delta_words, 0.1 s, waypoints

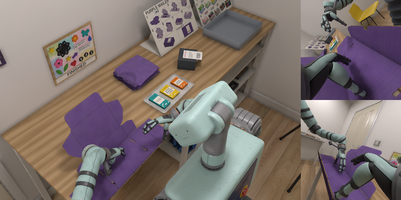R 22 1065 780, -43 76 -48, -86 -50 -2, 81, tips 11 -12 103, 18 89 104, 3 89 105. L -152 1148 691, -2 100 5, -63 3 -77, 81, tips 13 9 104, 18 -89 104, 4 -89 106. Base. Camera 1974, 0 73 68, 100 0 0

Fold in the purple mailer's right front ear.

R right 13 down 11 away 26 tipnear 10 cw 7 tipright 5t503501500i500500500m500500500 L left 5 down 3 near 9 tipaway 0t499501499i500500500m500499500 B500501500
